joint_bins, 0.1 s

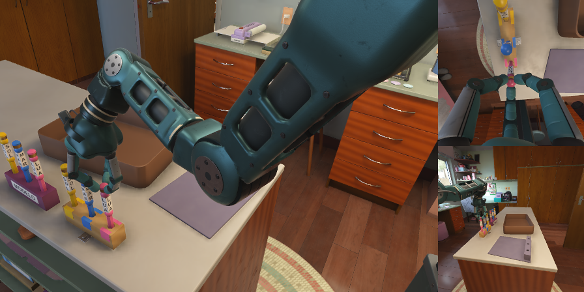R joints 31 22 84 37 -90 115, 494 -172 172, 0 0 -100, -77 -63 0, 13, tips 0 -14 152, 13 7 152, -13 8 152. Torso joints 833. Base. Camera 158 244 614, 20 -80 -56, -96 -28 6

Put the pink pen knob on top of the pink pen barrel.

127 126 132 123 135 140 0 128 128 128 128 128 128 128 128 128 128 128 128 128
